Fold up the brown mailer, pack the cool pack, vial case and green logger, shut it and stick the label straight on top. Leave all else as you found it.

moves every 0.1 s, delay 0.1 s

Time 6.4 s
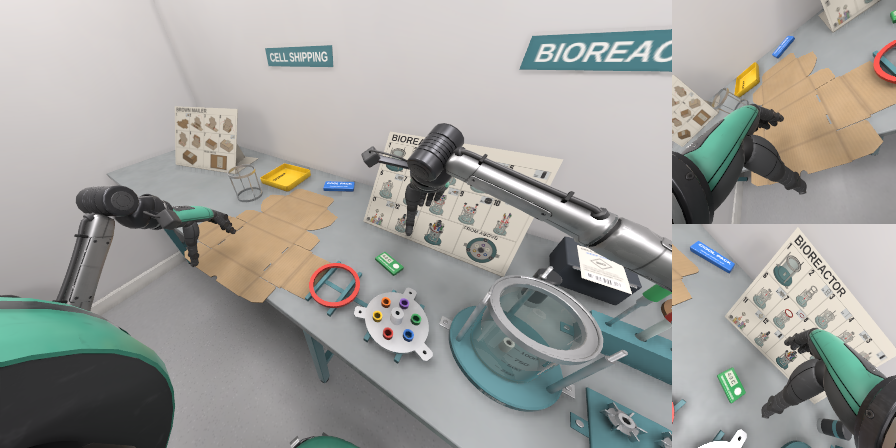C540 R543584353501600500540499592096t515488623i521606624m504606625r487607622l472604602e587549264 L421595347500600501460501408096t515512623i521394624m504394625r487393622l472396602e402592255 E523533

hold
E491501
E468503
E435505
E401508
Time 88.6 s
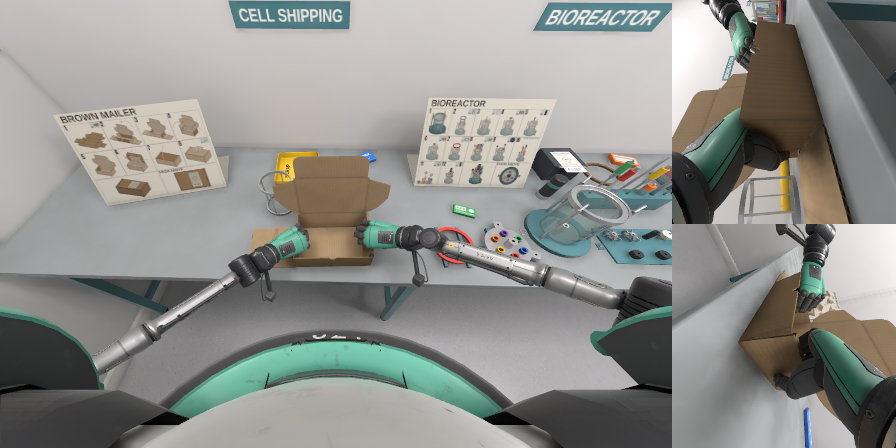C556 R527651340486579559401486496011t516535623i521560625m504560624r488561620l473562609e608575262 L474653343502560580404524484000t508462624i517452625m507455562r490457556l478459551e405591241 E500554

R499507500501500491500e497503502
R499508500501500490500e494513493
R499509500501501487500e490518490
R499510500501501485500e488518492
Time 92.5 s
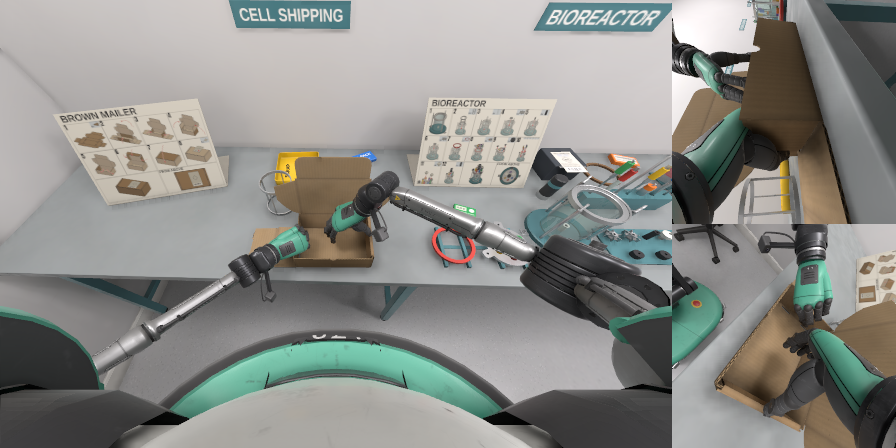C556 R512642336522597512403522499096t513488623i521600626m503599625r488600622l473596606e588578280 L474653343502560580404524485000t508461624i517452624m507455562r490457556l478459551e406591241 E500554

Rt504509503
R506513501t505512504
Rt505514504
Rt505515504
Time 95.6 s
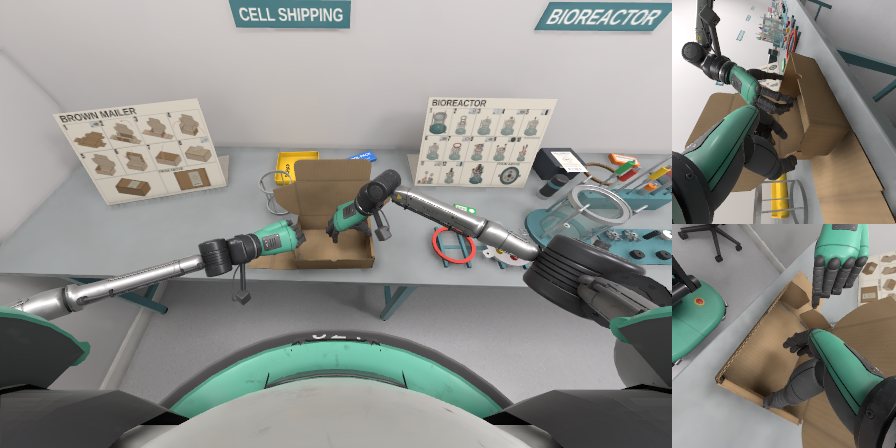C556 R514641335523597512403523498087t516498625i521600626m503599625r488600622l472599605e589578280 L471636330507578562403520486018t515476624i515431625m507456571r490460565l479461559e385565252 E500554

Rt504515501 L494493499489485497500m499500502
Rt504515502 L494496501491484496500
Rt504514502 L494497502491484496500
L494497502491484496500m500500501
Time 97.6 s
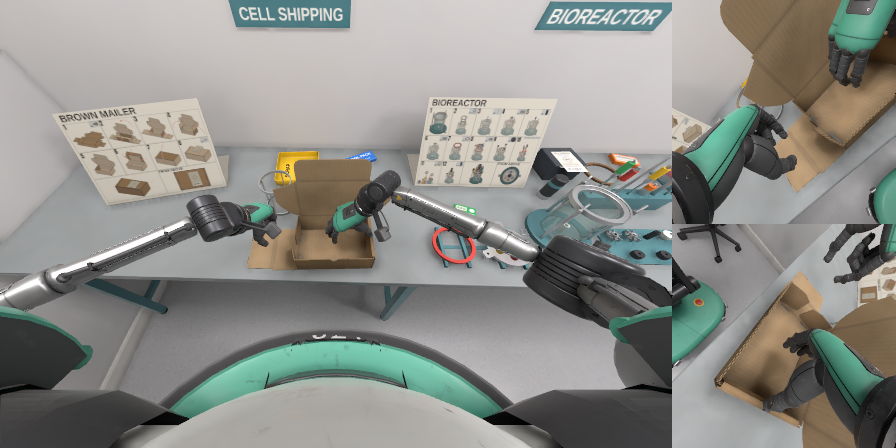C556 R514641335522597512403523498090t515495624i521600626m503599625r488600622l472599605e589578279 L458627327499600495477495403017t515476624i515430625m506457574r490460566l479461560e386567252 E500554

hold
hold
L501501501
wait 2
Rt503511502
hold
Lt500501501i500499501m500500501
Lt500508502i500490502m500499511r500501505l500500501
Lt500521502i501481502m499490532r499498527l501502514
Lt500529499i502471498m498462547r497473550l499490538
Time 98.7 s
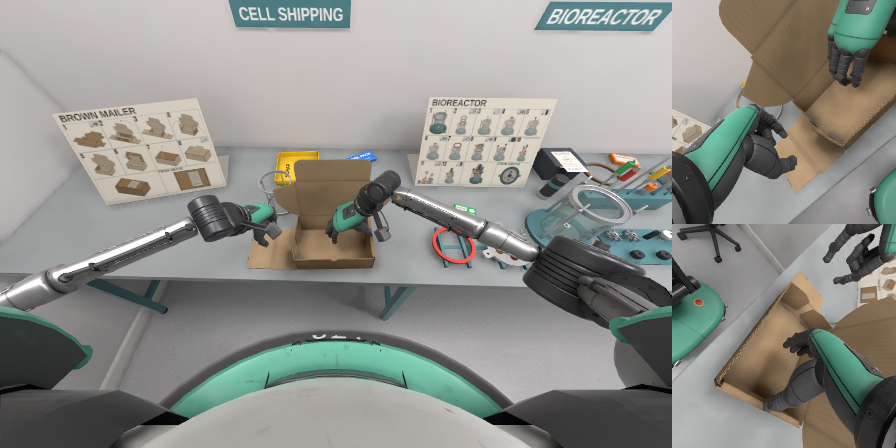C556 R514641335522597512403523498090t515495624i521600626m503599625r488600622l472599605e589578279 L458628327499600495476495403021t515478625i515427627m506457577r490460567l479461560e386567253 E500554

Lt500528497i504477498m497440539r496445550l494458547
Rt503510502 Li504484497m499447519r498437528l492438529
Li504492498r500463508l494448507
Lm501490499r501483498l499474495
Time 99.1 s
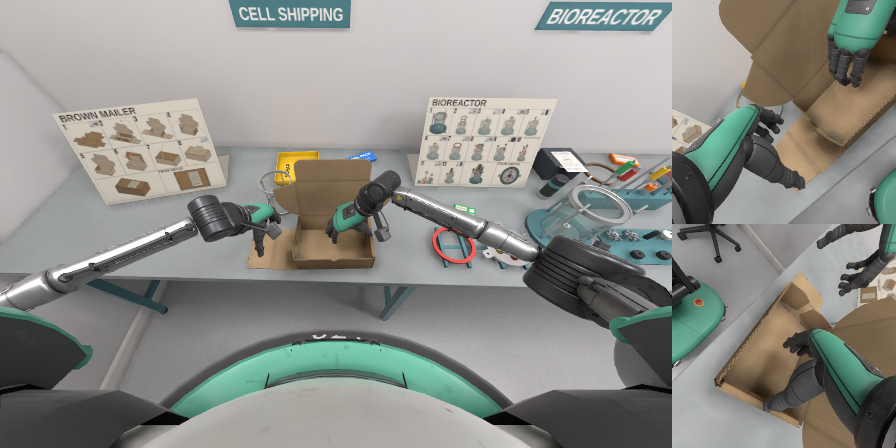C556 R514641335522597512403523498090t515495624i521600626m503599625r488600622l472599605e589578279 L458628327499600495476495403093t515509624i519398625m503404626r487413624l474426610e386567253 E500554

Lr500492499l500491496
R504505498t503506502i500504500m501504500r500504500l500503498 L498502500t500492501i500503500m500504500r500500499l501508503
R508499496499499504500t503502501i500506499m501507500r500507500l500505497 L491506498499497499500t500486501i500508500m500511500r500508499l500510504
R516497494500499506500 L485511497498494498500t500485501i500509500m500512500r500510499l500510503
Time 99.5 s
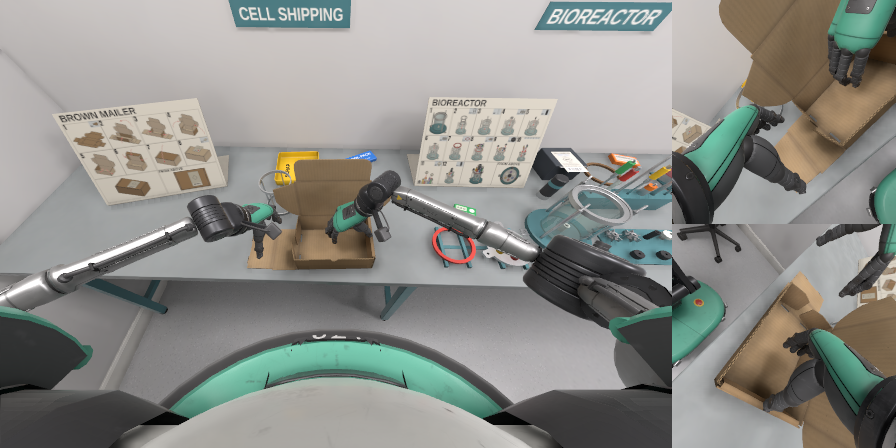C556 R514641335522597512403523498090t515495625i521600626m504600625r488601622l472600605e589578279 L457628327499600496476495403096t515510623i521398626m504395625r487395622l473403606e386567252 E500554

R527507492502499509500t504499500i500503499l500502499 L483512496498494498500t500487500i500507499m500512500r500510500l499504501
R531520492502500510500t503497499 L482511496498494499500t500494500i500508499m500512500r500511500l499500499
R522535493t503499500l499500500 L482510496498496500500t500495500i500504500m500505500r500505500
R509542497t505505501 L481511497498497502500t500497500i500504500m500505500r500505500
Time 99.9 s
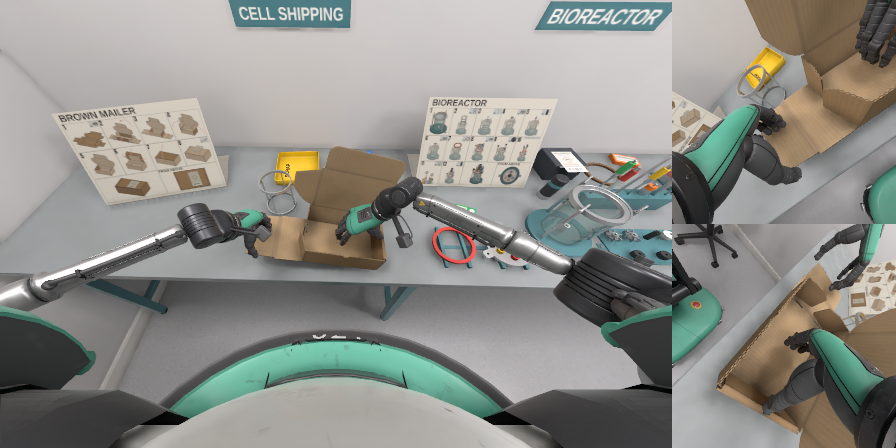C556 R522642332513598515401514497096t514488623i521605624m504606625r488607622l472604602e599577272 L450633325502600493485493401069t515494624i521409625m504410625r487409622l473417611e384564249 E500554

R509550498498500501500l500501500 L481512499498497503500i500501500m500501500r500503500
R501501505499500502500t509511504i501503500m500501500r500498500l500499501 L509497507500501499500t500492500i500504500m500502500r500503500
Rt510513504l500499501 Lt501486499i500507500m500504499
Rt509511503 Lt501484499i500509500m500505500
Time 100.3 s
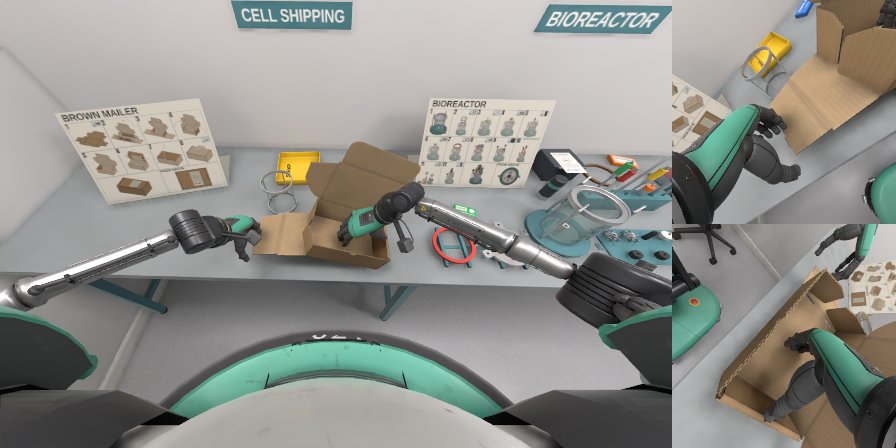C555 R523642333515598516401516498096t512486622i521605624m504605625r488607622l472604602e599577272 L446635324501600492487492401061t515490624i521413625m504414625r487415622l473417611e383563248 E500554

Li500509500m500505500
Rt503510503m500499500
Rt503509503i500501500 Lt499515501i500494500m500497500
Rt504508502 Lt499516501i500491500
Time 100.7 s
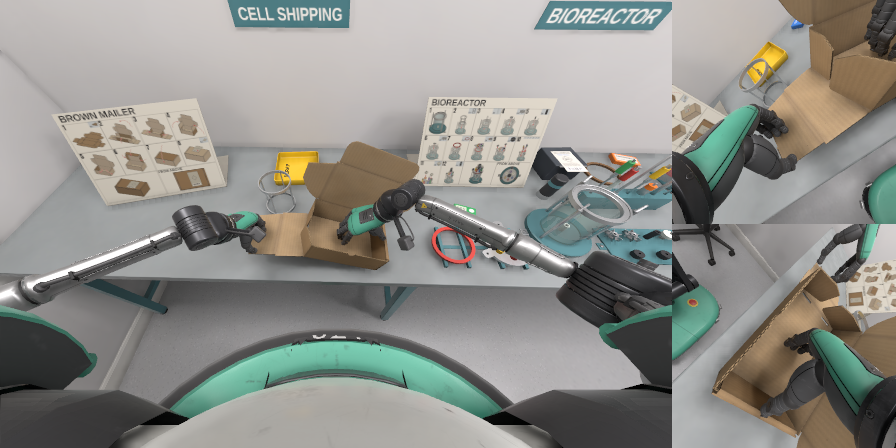C556 R521642333513598516401514498096t516488623i521604625m504605625r488605622l472603603e598577272 L448633325502600492486493401038t516475623i521423625m504420625r487415622l473416611e383563248 E500554

Li500490499
Rt504509502 Li500494499
Rt503509502
hold
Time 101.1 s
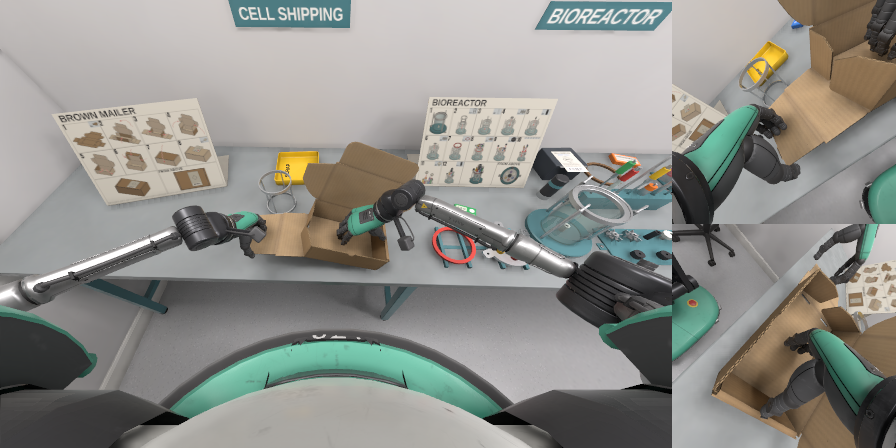C556 R521642333513598516401513498096t516487623i521604625m504605625r488605622l472603603e598577272 L448634324502600492486492401060t515490624i521414625m504416625r487415622l473416611e383563248 E500554

R499504500t503509502
R496502500t503509502 Li500501501
R492501500t502508502
R490500500 Li500503501
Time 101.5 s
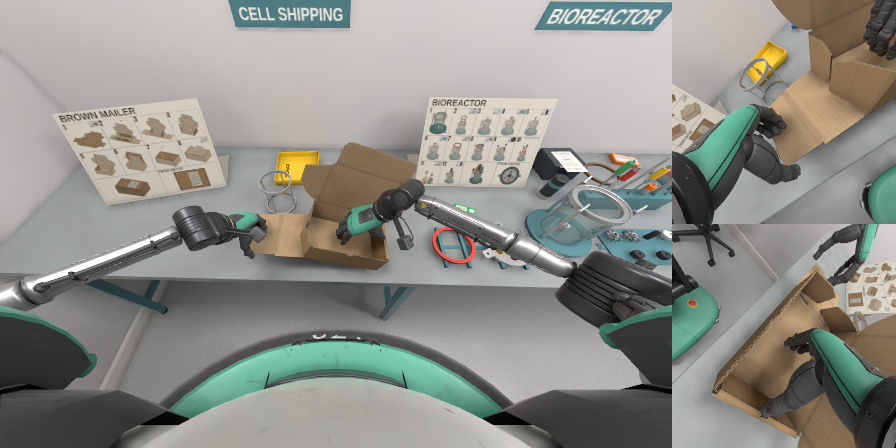C556 R521641333513598516401513498096t516488623i521605625m504605625r488605622l472603603e598578272 L448634324502600492486492401061t515491624i521412625m504416625r487415622l473416611e383563248 E500554

R490500501 Li500503500
R490500501t501506501
R491501501t500505501
R492501501
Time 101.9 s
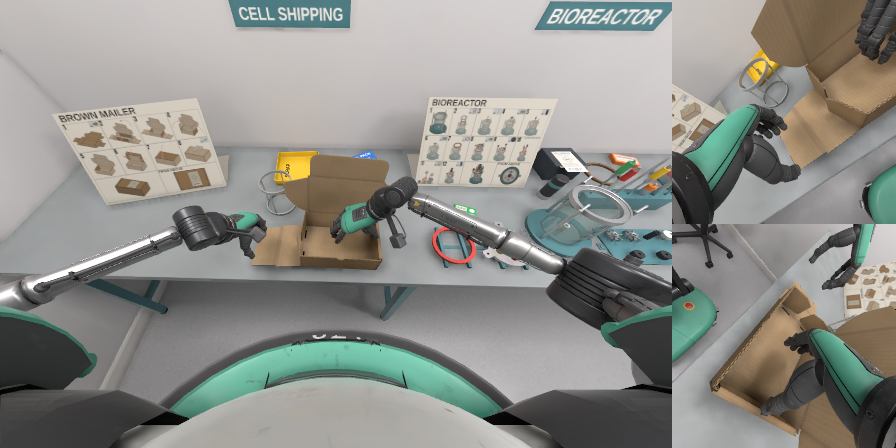C556 R516640333512598516401513498096t517490623i521605625m504605625r488605622l472603603e595578274 L448634324502600492486492401060t515491624i521415625m504416625r487415622l473416611e383563248 E500554

R492497501t498503500
R494491501
R497490501t498497500
R499495500t499496500
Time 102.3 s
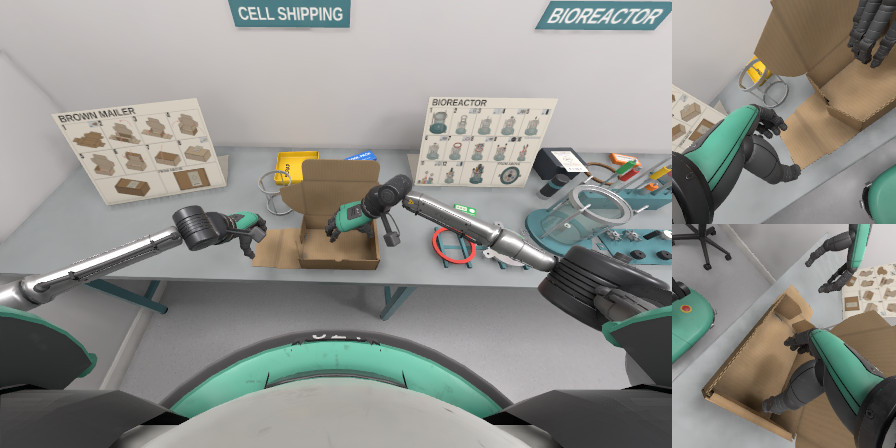C556 R513638334511598516401512498096t516494624i521605625m504605625r488605622l472603603e594578274 L448634324502600492486492401060t515491624i521416625m504416625r487415622l473416611e383563247 E500554

Rt500496500
hold
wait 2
R500499500
R501499499
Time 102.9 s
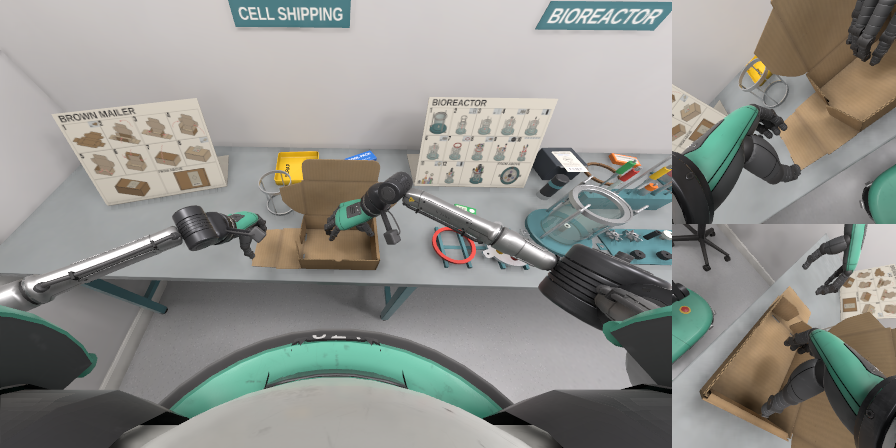C556 R513637334511598516401511498096t515489623i521605625m504605625r488605622l472603603e594578275 L448634324502600492486492401060t515491624i521416625m504416625r487415622l473416611e383563247 E500554

R501499498
L500500500
hold
hold
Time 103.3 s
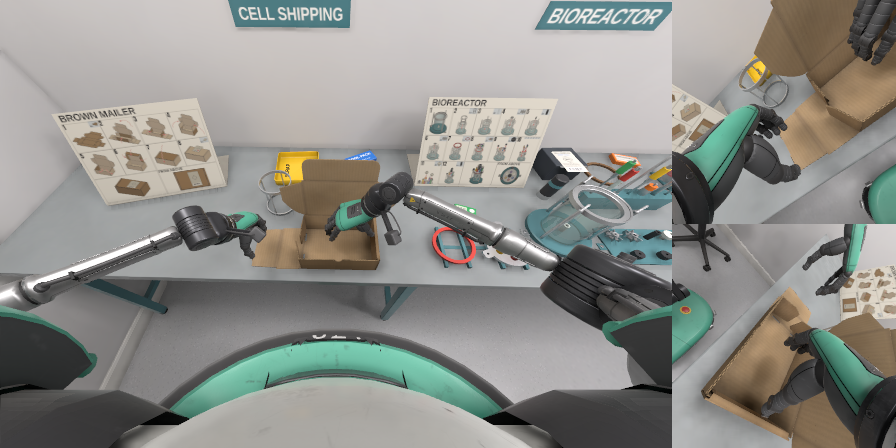C556 R513637333511598516401511498096t515489623i521605625m504605625r488605622l472603603e594578274 L448634324502600492486492401060t515491624i521416625m504416625r487415622l473416611e383563247 E500554

R508499499t500499500i500501500m500502500r500502500l500501499 L493504499499499501500
R516498498500501500500 L487508498499499502500
R519498497 L484510497499499503500
R519498496499501500500 L485510497499499503500
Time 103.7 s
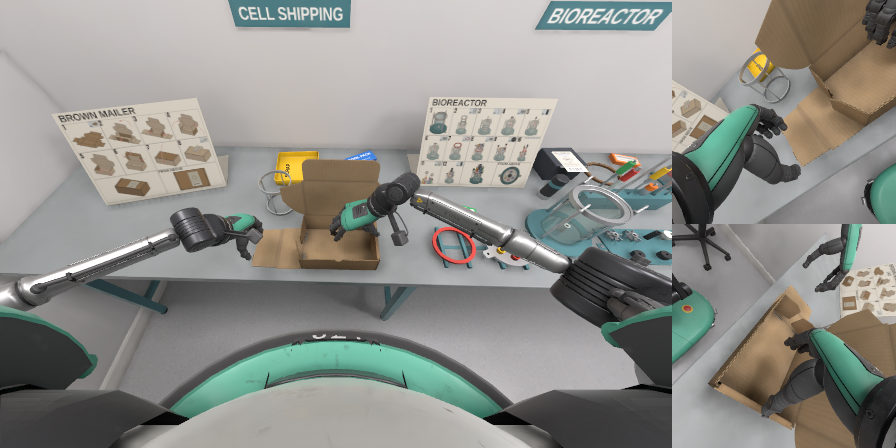C556 R517636333511598516401511499096t515488623i521605625m504606625r488607622l472601604e597577273 L444636324500600491487491401060t515491624i521416625m504416625r487415622l473416611e382563247 E500554

R520499497499501500500 L485510498499499502500
R519500497499501500500 L484509498498499502500
R516504498499501500500 L485510498498499502500
R512510498 L486511498499499502500
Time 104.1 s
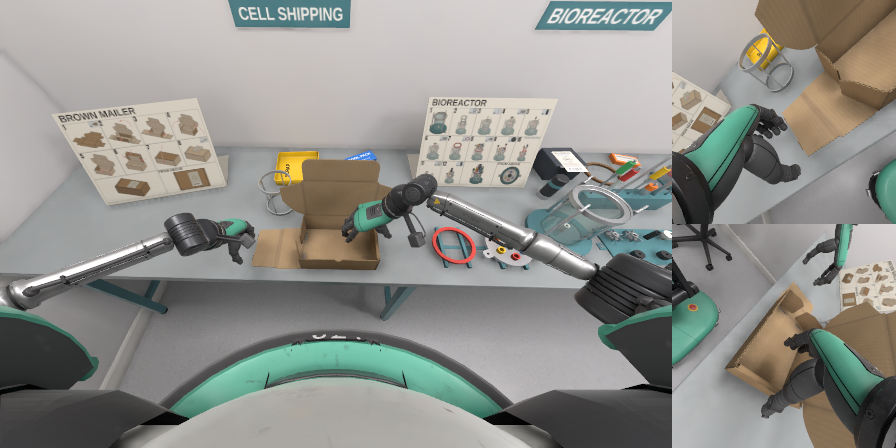C556 R526636331511598514401511500096t515488623i521604625m504606625r488607622l473601604e602575269 L437640323497599489489488401060t515491624i521416625m504416625r487415622l473416611e381561245 E500554

R507520498500501500500 L490514499
R503528499 L493516500
R500531500 L494518500
R499530500 L494518500
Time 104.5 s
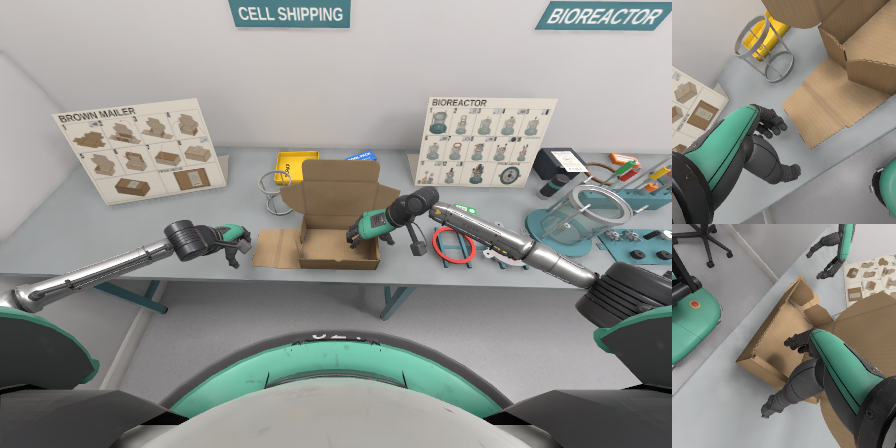C556 R528646331511598514401511501096t515488623i521604625m504606625r488607622l473601604e603577267 L433647323495599488490488401060t515491624i521416625m504416625r487415622l473416611e381562245 E500554

R500523500 L497516500
R500515499 L500513499
R500510500 L500513499
R500510499 L500512499
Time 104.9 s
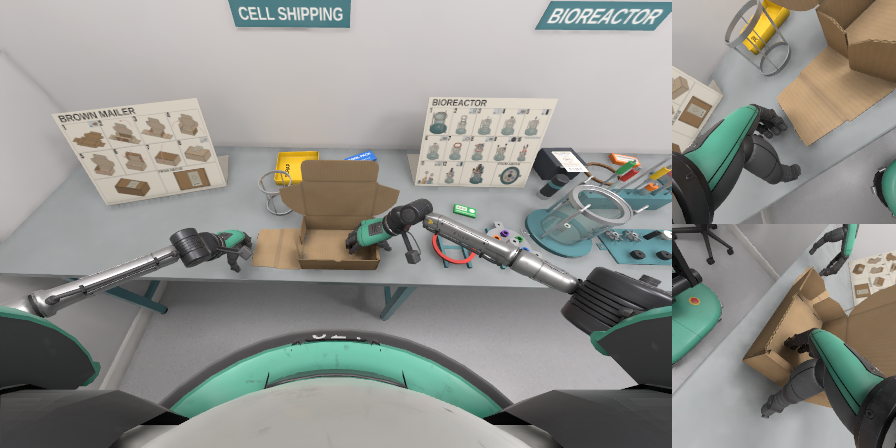C556 R528654331511598514401511501096t515488623i521604625m504606625r488607622l473601604e599580267 L432653323495599488490488401060t515491624i521416625m504416625r487415622l473416611e383565245 E500554

R501510499 L500508500
Ri500502499
Ri501503499m500502501
hold
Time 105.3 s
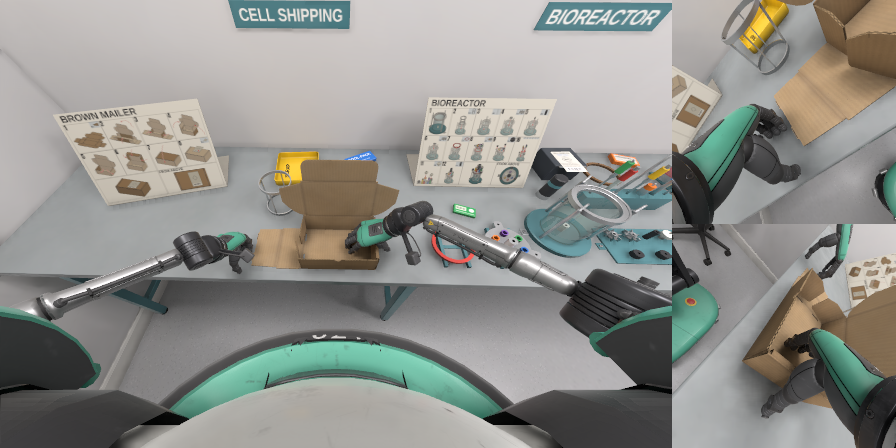C556 R527655332508598515400508501096t515488623i521603625m504605625r488607622l473601604e599581267 L432655323496599489490489401059t515491624i520417625m504416625r487415622l473416611e384567245 E500554

Ri501504499m500503501 L502503500i501498500
R501509499i500503499 L512504500
R501510499i500502499m499504501 L522504501498500499500i502497501
L517501500498499494500i502497501
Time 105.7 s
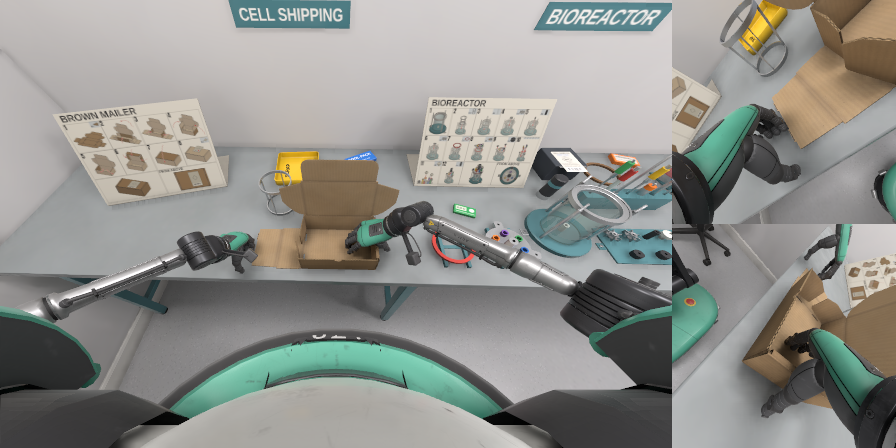C556 R527655332508598516400508501096t515488623i521607624m504604625r488607622l473601604e599581267 L436655324495599489491489401058t515491624i518418625m504416625r487415622l473416611e385569246 E500554

R502510500i500499500m499505501 L510498500497499487500i503495501
Rm500508501 L507497500497500483500i506496500
R502510499498500496500m500510501 L506495501498500482500
Ri500504499m500512501 L506493501498500482500i507497500
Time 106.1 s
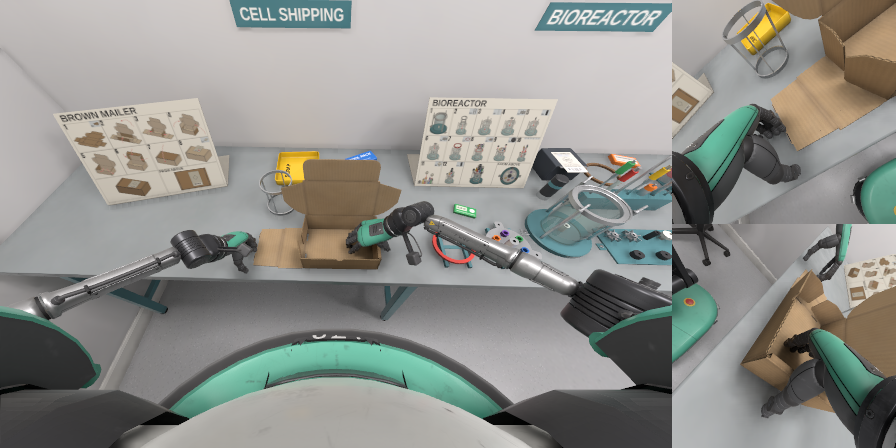C556 R528655332508598516400507501096t515488623i521603625m504600625r488607622l473601604e600581267 L437655323512598487492488401060t515491624i517416625m504416625r487415622l473416611e384566245 E500554

Rm500514500 L507490501498500482500
Ri500505498m500515499 L509488501498500482500i508498501
Ri500501500m500516499 L512485501499500483500
Ri500499500m500518498 L517482500499501487500i509498501
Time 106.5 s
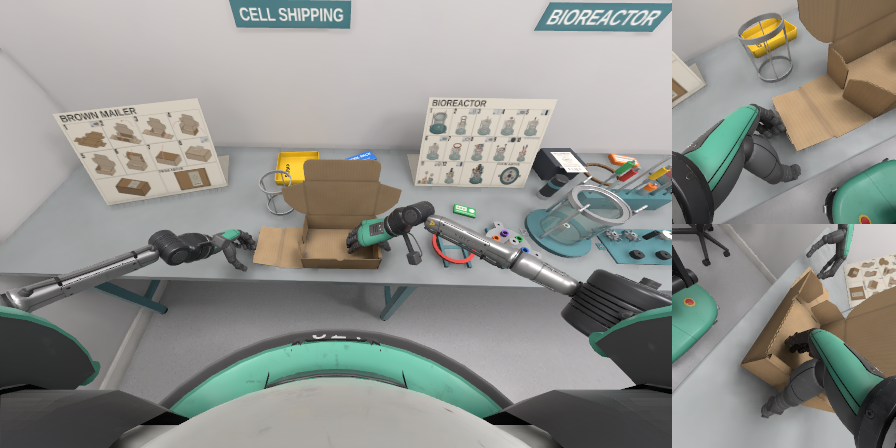C556 R528655332507598516400507501096t515488623i521607624m504600626r488607622l473601604e600581267 L437650323536592485492488401060t515491624i518415625m504416625r487415622l473416611e381561245 E500554

R501511498m500517498 L521484501
Rm501516498 L524499507501503502500i507498500
L522515515504502509500i504500500e514525511
Ri500503499m502508499 L521522518506502513500e519532511
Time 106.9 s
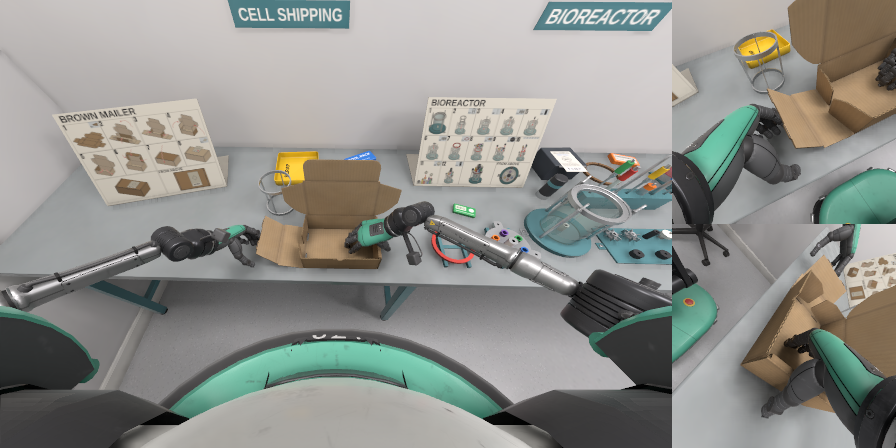C556 R528655332507599516400507501096t515488623i521603625m503613625r488607622l472601604e599581267 L444647325539591486490489401061t515491624i526414626m504416625r487415622l473416611e380560245 E500554

Ri500504499m502504500 L521521517507502514500
Rm502500501 L522516512507501512500i499501500
Rt499500500i501504499m502498501 L521508507506500508500i498501500
Rm502495501 L514499504505499499500i497501500
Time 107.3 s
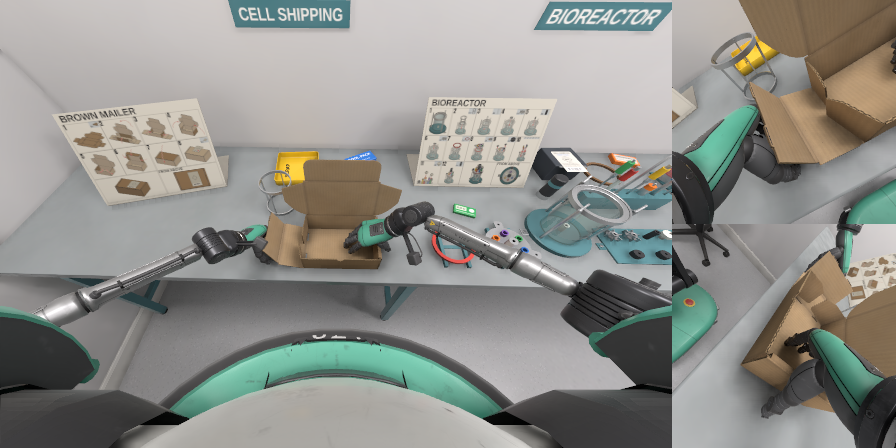C556 R528655332507599515400507501096t515488623i521605624m503617624r488607622l472601604e599581266 L453655331522597495490497401060t515491624i527415626m504416625r487415622l473416611e389574248 E500554

Rm503495502 L508493503504498491500i498501500
Rm503492502 L506488502503498489500i498500499
Rt500501500m503490502 L506485501503498491500i498500499
Rm503489502 L510484500505498497500i497499499
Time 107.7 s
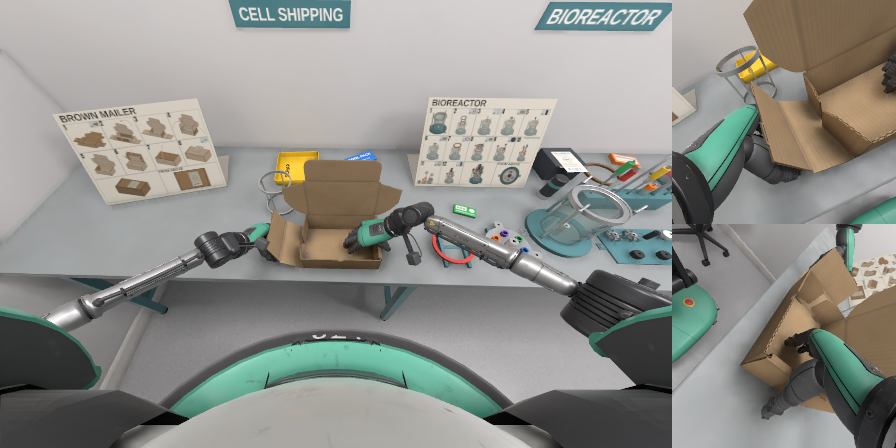C556 R528655332507599515400507501096t515487623i521606624m503616624r488607622l472602604e599581266 L457652332533594501493503400059t515491624i523416625m504416625r487415622l473416611e390575246 E500554

Rt500502501m503487503 L515484499507497503500i497499500
Rm503486503 L520486499509496507500
Rm503486504 L522488499512495509500
Rm503484504 L521490499513493509500
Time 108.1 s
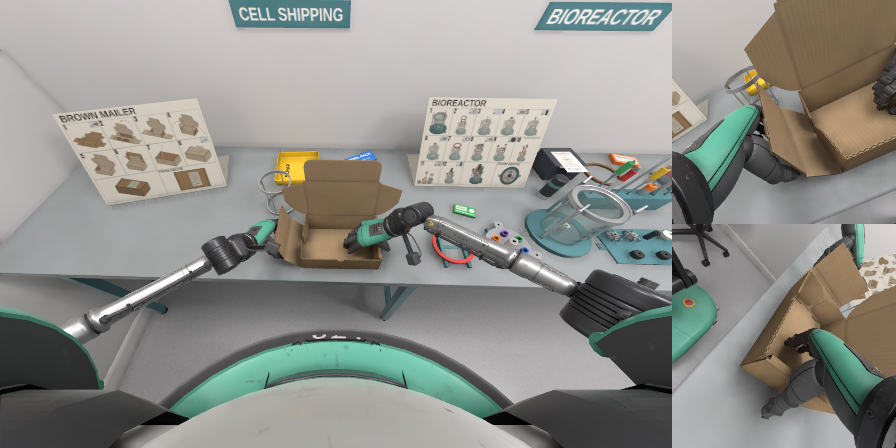C556 R527655332507599515400507501096t515487623i521605624m504613623r488607622l472602604e599581266 L463645331528595513498515401060t515491624i519415625m504416625r487415622l473415610e392579241 E500554

Rm503483504 L518492499514491509500
Rt500503501i501504499m502482504 L514493498516492508500i501500500
Rm502481503 L511493498517494507500e525517478
Rm502480503 L510494497517496506500i502500501e521513480
